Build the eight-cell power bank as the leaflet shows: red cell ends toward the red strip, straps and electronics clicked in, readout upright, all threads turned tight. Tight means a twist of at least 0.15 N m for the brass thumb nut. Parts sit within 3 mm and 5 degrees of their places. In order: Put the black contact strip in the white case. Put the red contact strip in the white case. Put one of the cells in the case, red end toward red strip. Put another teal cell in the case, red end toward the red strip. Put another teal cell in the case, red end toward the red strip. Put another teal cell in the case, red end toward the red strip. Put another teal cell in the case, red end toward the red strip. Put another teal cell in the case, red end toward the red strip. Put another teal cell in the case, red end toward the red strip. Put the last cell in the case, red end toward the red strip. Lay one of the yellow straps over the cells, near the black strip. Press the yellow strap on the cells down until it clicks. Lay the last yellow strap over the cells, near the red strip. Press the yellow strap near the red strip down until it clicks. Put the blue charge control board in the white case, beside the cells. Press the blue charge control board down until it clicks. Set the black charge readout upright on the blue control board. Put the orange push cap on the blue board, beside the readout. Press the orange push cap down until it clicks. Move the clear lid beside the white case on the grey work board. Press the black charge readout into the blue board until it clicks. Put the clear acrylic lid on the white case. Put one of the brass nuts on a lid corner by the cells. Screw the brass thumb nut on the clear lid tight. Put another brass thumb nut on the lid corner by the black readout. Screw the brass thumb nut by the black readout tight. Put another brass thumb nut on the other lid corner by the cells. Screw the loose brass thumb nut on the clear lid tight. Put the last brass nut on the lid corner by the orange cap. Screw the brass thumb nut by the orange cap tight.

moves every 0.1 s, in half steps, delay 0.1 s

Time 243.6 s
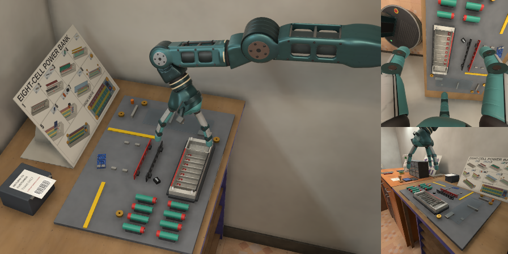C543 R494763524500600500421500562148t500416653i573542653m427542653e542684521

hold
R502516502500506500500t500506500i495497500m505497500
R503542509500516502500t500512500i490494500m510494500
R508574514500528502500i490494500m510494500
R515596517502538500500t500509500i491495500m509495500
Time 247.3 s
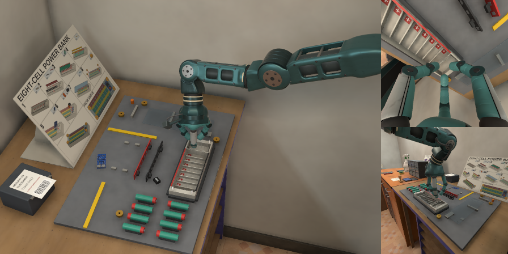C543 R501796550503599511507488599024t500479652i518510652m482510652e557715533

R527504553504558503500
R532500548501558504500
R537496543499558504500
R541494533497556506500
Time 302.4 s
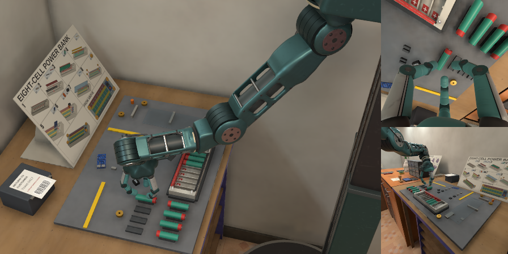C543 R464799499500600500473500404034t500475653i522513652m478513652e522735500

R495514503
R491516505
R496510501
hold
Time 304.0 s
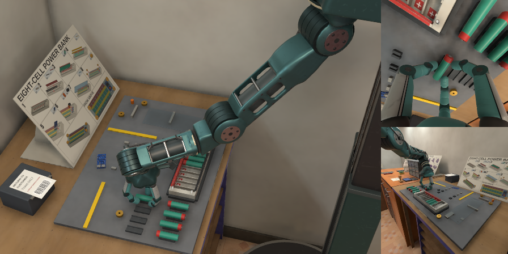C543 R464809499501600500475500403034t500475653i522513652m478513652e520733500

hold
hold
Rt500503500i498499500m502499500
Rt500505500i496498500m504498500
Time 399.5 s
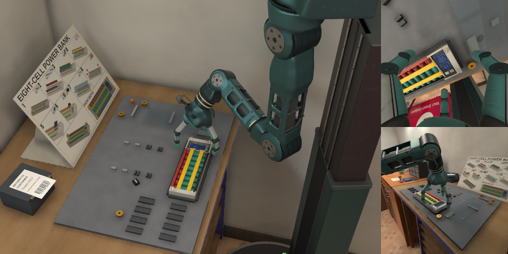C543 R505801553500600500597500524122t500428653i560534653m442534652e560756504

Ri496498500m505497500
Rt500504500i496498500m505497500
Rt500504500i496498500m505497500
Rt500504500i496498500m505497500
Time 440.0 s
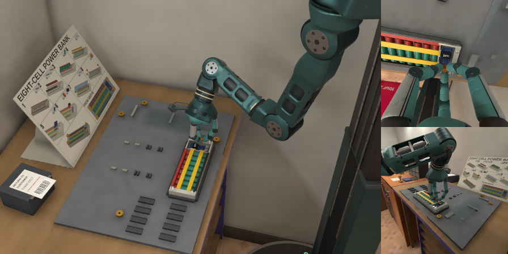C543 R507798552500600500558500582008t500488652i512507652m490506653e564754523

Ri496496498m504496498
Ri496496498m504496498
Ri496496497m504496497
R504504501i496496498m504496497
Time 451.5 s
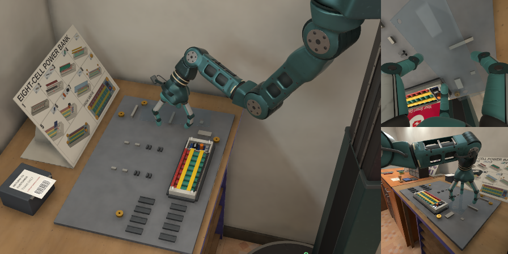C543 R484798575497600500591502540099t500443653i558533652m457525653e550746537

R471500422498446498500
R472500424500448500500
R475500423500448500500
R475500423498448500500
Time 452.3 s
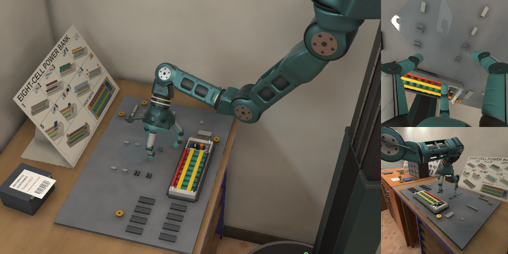C543 R473798542499600500536501593098t500444653i558533652m457525653e539743529

R473500422500448500500
R472500424500448500500
R472500424500448500500
R473498422500446500500
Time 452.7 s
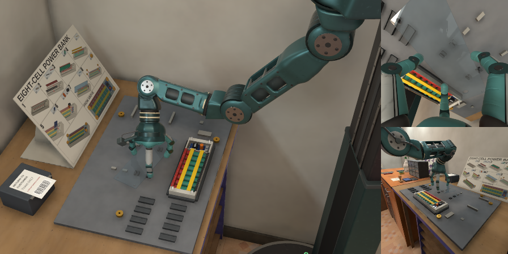C543 R467798526500600500499500600098t500444653i558533652m457525653e530739524

R476498427500450500500
R478498437500458498500
R485500457500470500500
R493498481
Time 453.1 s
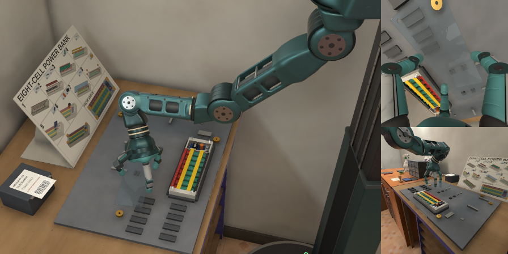C543 R462798511500600500464500593098t500444653i558533652m457525653e520731518

hold
hold
hold
R500500500
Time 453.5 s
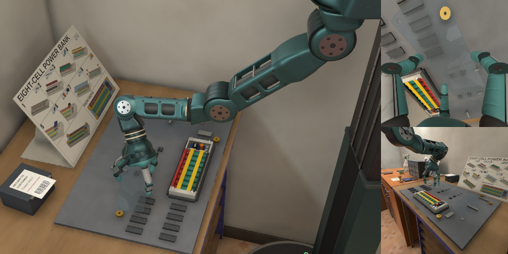C543 R461798508500600500458500591098t500444653i558533652m457525653e519730516

B499500499
B491500495
B477500486
B462501476
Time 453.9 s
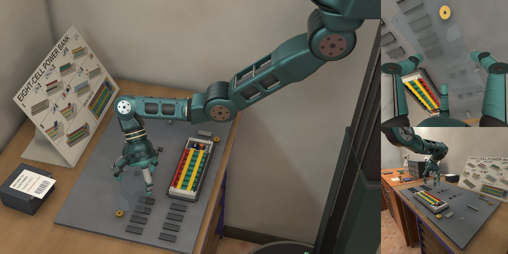C543 R462798509500600500459500591098t500444653i558533652m457525653e520730517

R511492504 B450502467
B443502464
B441502465
B446502468
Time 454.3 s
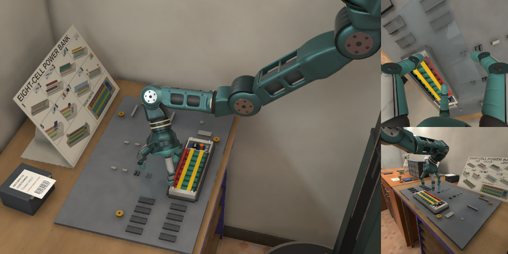C543 R482798521500600500467500594098t500444653i558533652m457525653e540730524

B456501472
B470501482
R490504498 B486500492
hold
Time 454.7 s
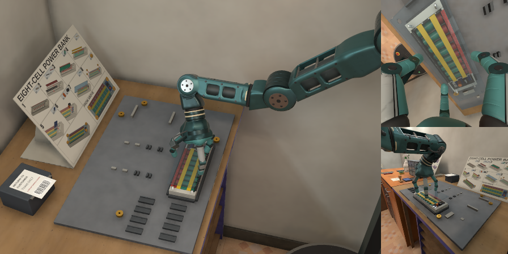C543 R503797530499600500475500597098t500444653i558533652m457525653e560730528

hold
hold
hold
hold
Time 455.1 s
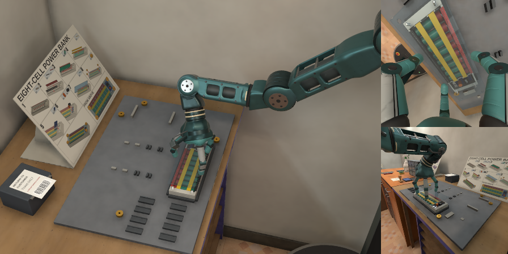C543 R502798530500600500475500597098t500444653i558533652m457525653e561730528

R504502499
R500510500
R498512502
R498510502
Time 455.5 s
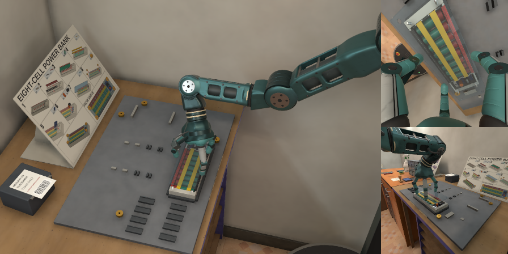C543 R503799530500600500475500597098t500444653i558533652m457525653e560730528

R500506500
hold
hold
hold
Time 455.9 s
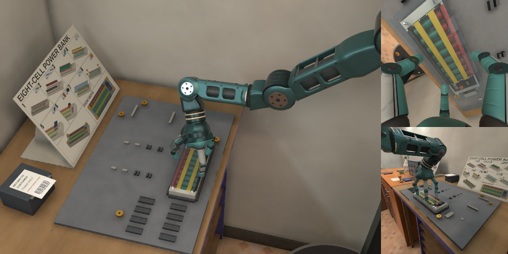C543 R503800530500600500475500597098t500444653i558533652m457525653e560729528

hold
hold
hold
R500500500 B501500500
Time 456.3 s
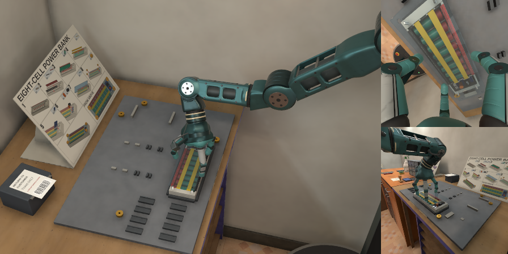C543 R503800530500600500475500597098t500444653i558533652m457525653e560729528

B509500500
B523500500
B539500500
B551500501
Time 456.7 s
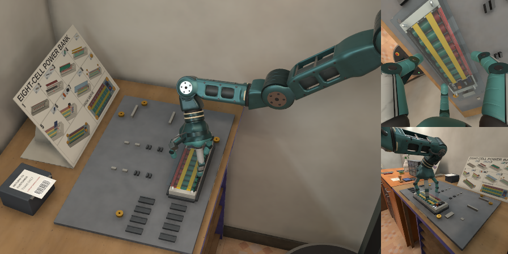C543 R500799531499600500475500597098t500444653i558533652m457525653e556729529

B556500501
B554500500
B547500500
B534500500
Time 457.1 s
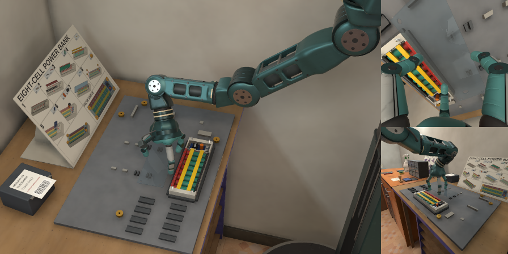C543 R476801534500600500475500597098t500444653i558533652m457525653e534729532

B517500500
hold
hold
hold
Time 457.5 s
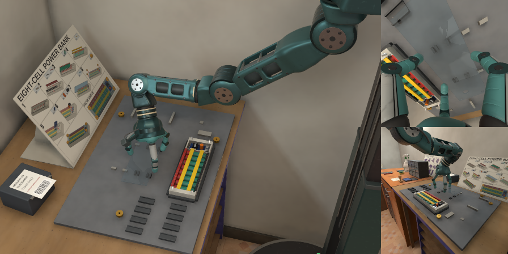C543 R467801535500600500475500597098t500444653i558533652m457525653e525729533

hold
hold
hold
hold
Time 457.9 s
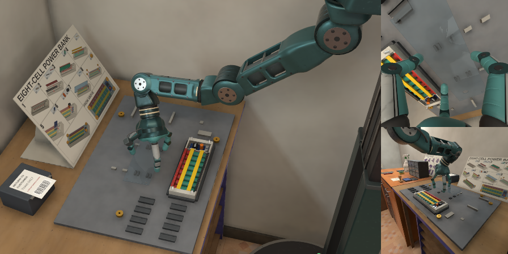C543 R468800535500600500475500597098t500444653i558533652m457525653e526729533

hold
R502508498
R500520500
R500522500
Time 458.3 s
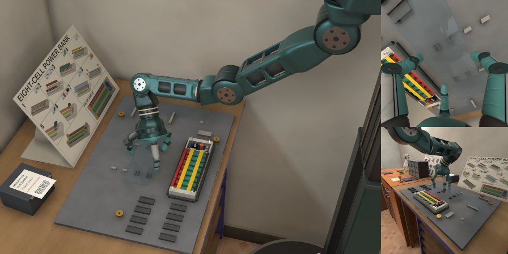C543 R468801535500600500475500597098t500444653i558533652m457525653e525729533

R498514502
R500506500
hold
hold
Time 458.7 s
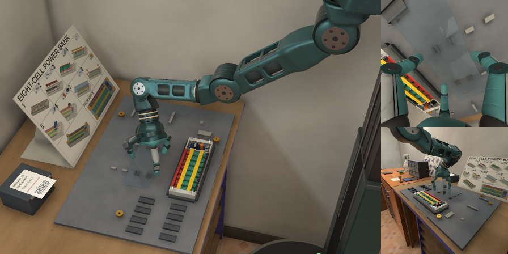C543 R468804535500600500475500597098t500444653i558533652m457525653e524728534

hold
hold
hold
R500514510500504500500
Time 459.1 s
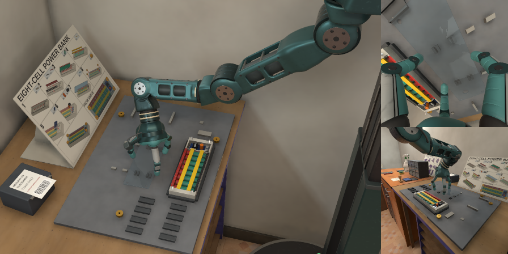C543 R468804535500600500475500597098t500444653i558533652m457525653e524728534

R503524519500506500500
R503526517500506500500
R501522506
R500512502
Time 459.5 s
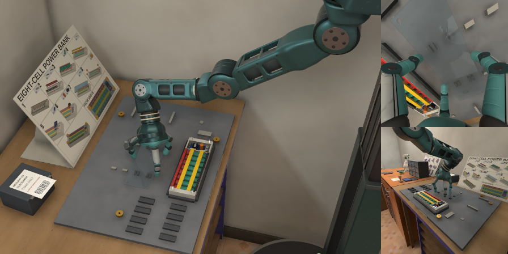C543 R469808538500600500478500597098t500444653i558533652m457525653e522725536

hold
hold
hold
Ri474485499m513492498
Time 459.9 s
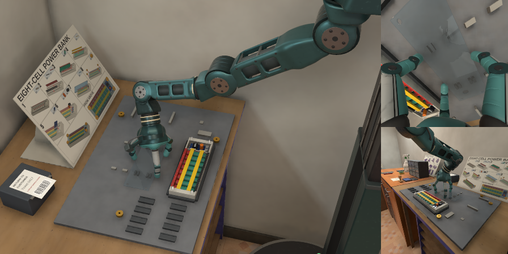C543 R469810538500600500478500598098t500444653i558533652m457525653e521723536

R500500500t500502501i481489501m506497500
Rt500491500i495497501m491505501
Rt500484499i504503500m481511500
Rt500484499i506503500m480512499
Rt500487498i507504499m483510497
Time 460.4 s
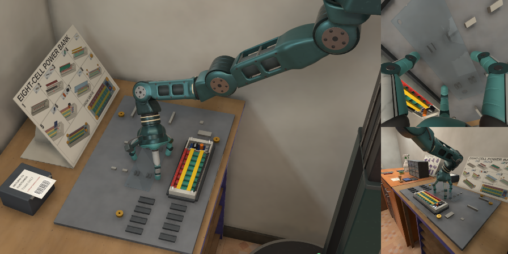C543 R469810538500600500478500598115t500432653i559534653m446531654e521723536

Rt500496500i504502500m493504499
Rt500501500m499501500
hold
Rm502499500
hold
Ri499500500
R500496500
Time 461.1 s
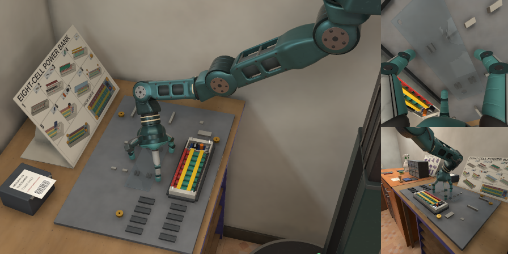C543 R469810538500600500478500598130t500427652i564537653m437537652e521723536

R500482500
R500464500
R502456500
R502458498
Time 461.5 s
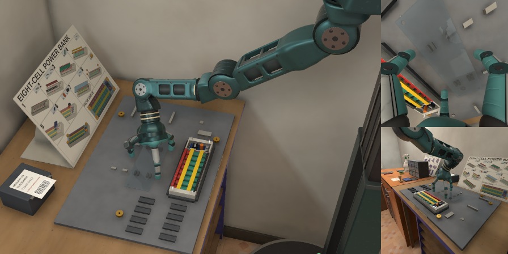C543 R468806538500600500478500598129t500427653i563537653m437536652e524727535

R502474498
hold
hold
hold
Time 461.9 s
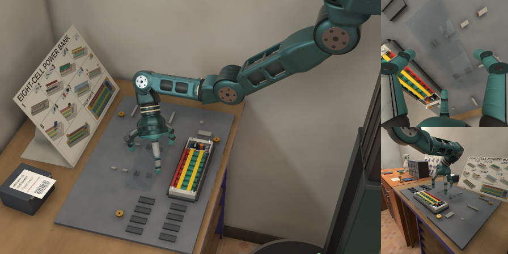C543 R469800538500600500478500598129t500427653i563537653m437536652e527730534

hold
hold
R514494511500518500500t500505500i496498500m505497500
R535490520500538500500t500511500i491495500m510494500
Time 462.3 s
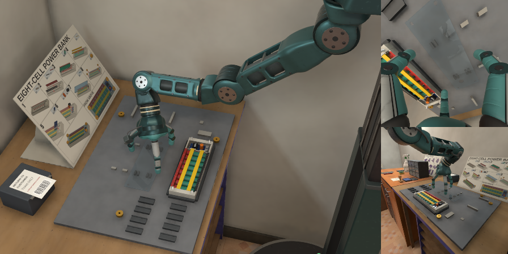C543 R469800538500600500479500598129t500427653i563537653m437536652e526730535

R558494530500558500500t500511500i490494500m511494500
R573496537500574500500t500508500i490494500m511494500
R580498540500582500500t500505500i490494500m511494500
R580500540500584500500t500504500i490494500m510494500
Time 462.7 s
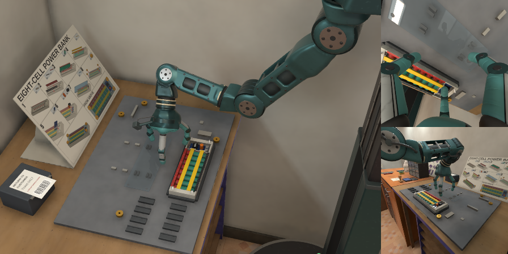C543 R481799545500600500524500597104t500439653i552530653m449529652e542742534

R578500540500584500500t500505500i492495500m505497500
R578498540500582500500t500507500i496498500m503498500
R578498542500582500500t500509500i497499500
R575500539500580498500t500499500i495497499m506497500
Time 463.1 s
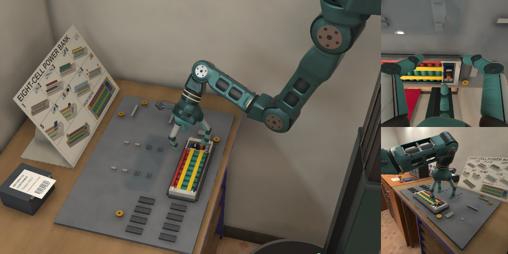C543 R498799553499600500575501566087t500445653i544525653m456525652e563752529

R563500533500568498500t500507499i485491497m515491498
R549500524502552498500t500501500i499499500m501499500
R528506515502530500500t500512499i492495499m508495499
R509512506t500500501i508505501m492505501
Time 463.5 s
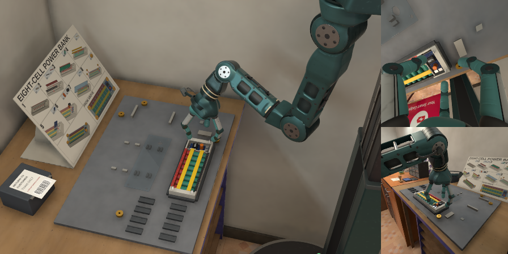C543 R510799559500600500596500527072t500451652i536521652m464521652e576755523

R500510500t500499500
R498506500
hold
hold
